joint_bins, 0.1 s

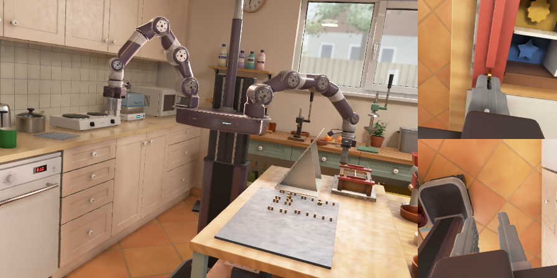R joints 44 23 5 115 1 37 -44, 319 -434 262, 0 0 -100, 0 -100 0, 27. L joints 127 59 19 55 0 47 -40, -253 605 113, 0 0 -100, 100 -5 0, 3. Torso joints 870. Base. Camera 1740 576 486, -92 -34 -18, -36 93 10

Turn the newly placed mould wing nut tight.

128 128 128 128 128 128 128 73 128 128 128 128 128 128 128 117 128 128 128 128
